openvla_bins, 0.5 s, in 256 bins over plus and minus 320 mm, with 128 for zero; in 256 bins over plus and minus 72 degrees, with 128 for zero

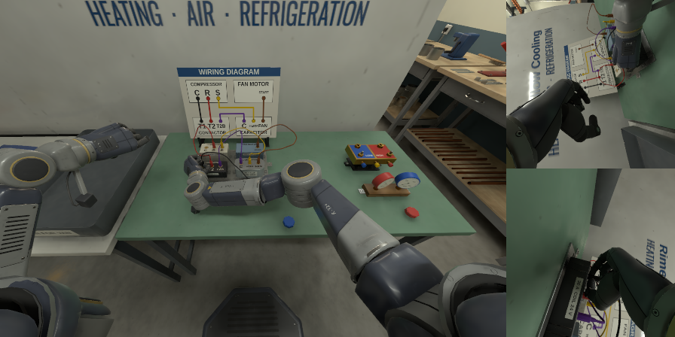R -206 -21 714, 31 -36 88, -92 -36 17, 0, tips 16 37 106, 18 57 108, 7 45 63, -10 43 56, -22 42 51. L -368 -74 516, -31 -18 93, -88 42 -22, 15, tips 17 -26 107, 17 -68 108, 7 -44 74, -10 -40 66, -22 -39 59. Base. Camera 569, 0 -67 -74

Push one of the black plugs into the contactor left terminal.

128 127 127 128 128 128 0 126 120 135 126 135 135 128 129 127 128 129 127 128 128 127 128 128 128 128 128 128 40 128 128 128 128 128 128 128 128 128 128 128 128 128 128 128 128 128 128
